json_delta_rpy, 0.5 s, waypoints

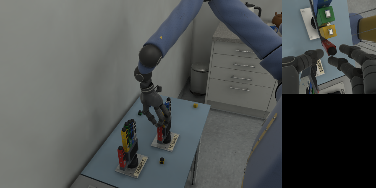R 590 -2 201, -22 -6 -97, -96 17 21, 22, tips 0 -24 175, 15 33 179, -15 8 173. Base. Camera 176 768 941, 45 -70 -55, -85 -52 -4

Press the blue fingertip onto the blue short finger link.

{"arm": {"position": {"x": 26.5, "y": -38.9, "z": 74.4}, "rotation": {"roll": -1.2, "pitch": -2.1, "yaw": -9.1}, "grip": 0.26, "thumb": {"thumb_x": 0.0, "thumb_y": -7.8, "thumb_z": 1.6}, "index": {"index_x": 0.0, "index_y": -2.8, "index_z": 0.0}, "middle": {"middle_x": 0.0, "middle_y": 21.9, "middle_z": 5.3}}}
